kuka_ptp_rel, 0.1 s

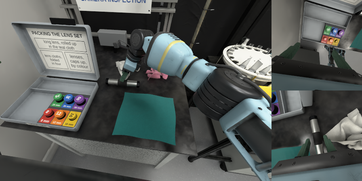R joints 112 -10 -78 39 92 -74 -45, 618 132 69, -1 42 -91, 100 1 0, 45. L joints 23 110 27 104 114 -103 22, 399 474 283, 0 0 -100, 0 -100 0, 110. Torso joints 360. Base. Head 8 50. Camera 207 11 457, 64 9 -77, 14 -99 0

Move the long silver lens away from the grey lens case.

R: PTP_REL {A1 -0.92, A2 -0.78, A3 -0.06, A4 -1.57, A5 -0.42, A6 0.73, A7 -1.05}
